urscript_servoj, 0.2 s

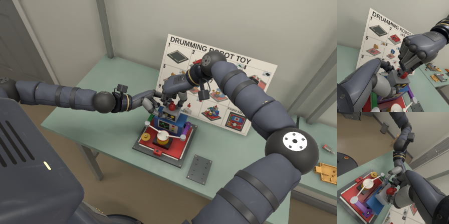R joints 106 29 -108 81 139 -65 -66, 535 -54 969, 0 -1 -100, -26 97 -1, 9, tips 16 31 124, 15 65 125, 7 45 62, -10 43 56, -22 42 51. L joints 69 43 -86 114 20 -27 131, 532 -34 932, 2 -91 -42, -100 -2 0, 38, tips 15 -22 124, 24 -75 126, 7 -75 125, -10 -42 56, -22 -42 51. Torso joints 616. Base. Camera 65 -207 1591, 56 20 -80, 40 -92 5
servoj([1.8582, 0.5037, -1.8797, 1.4050, 2.4314, -1.1395, -1.1538]) # right
rq_move(231) # right
set_thumb([0.016, 0.031, 0.124]) # right
set_index([0.015, 0.065, 0.125]) # right
set_middle([0.007, 0.045, 0.062]) # right
set_ring([-0.010, 0.043, 0.056]) # right
set_little([-0.022, 0.042, 0.051]) # right
servoj([1.2031, 0.7453, -1.5090, 1.9952, 0.3473, -0.4758, 2.2783]) # left
rq_move(153) # left
set_thumb([0.015, -0.022, 0.124]) # left
set_index([0.024, -0.075, 0.126]) # left
set_middle([0.007, -0.075, 0.125]) # left
set_ring([-0.010, -0.042, 0.056]) # left
set_little([-0.022, -0.042, 0.051]) # left
set_torso([0.616])
set_base([0.000, 0.000, 0.0000])

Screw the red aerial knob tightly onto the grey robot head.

servoj([2.0173, 0.5770, -2.0596, 1.6462, 2.3032, -0.7610, -0.6290]) # right
rq_move(255) # right
set_thumb([0.017, 0.043, 0.120]) # right
set_index([0.017, 0.052, 0.121]) # right
servoj([1.2024, 0.7448, -1.5088, 1.9950, 0.3463, -0.4751, 2.2784]) # left
rq_move(193) # left
set_thumb([0.017, -0.047, 0.117]) # left
set_index([0.023, -0.061, 0.123]) # left
set_middle([0.006, -0.063, 0.122]) # left
set_ring([-0.011, -0.042, 0.056]) # left
set_little([-0.021, -0.041, 0.052]) # left
